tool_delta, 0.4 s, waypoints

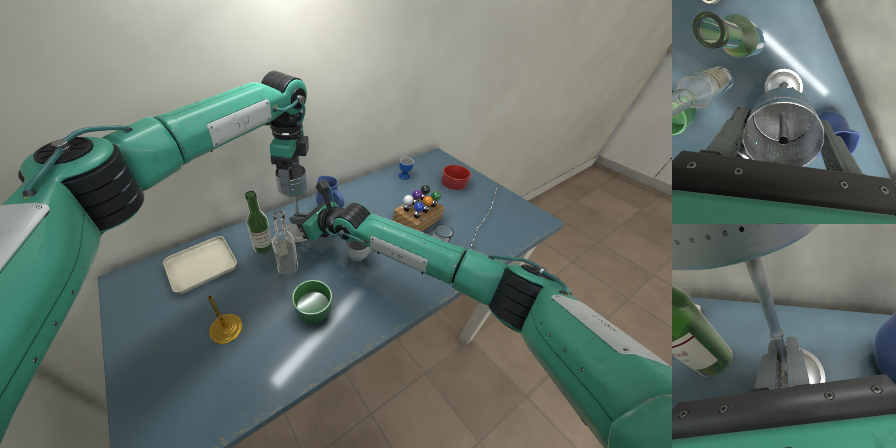R -112 581 625, -72 44 53, 59 -1 81, 7. L -112 441 620, -4 100 1, 17 0 99, 74. Base. Camera 629, 0 69 72, 100 0 0

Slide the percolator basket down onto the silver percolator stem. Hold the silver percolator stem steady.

R500500500500500500493 L496501503500500500490
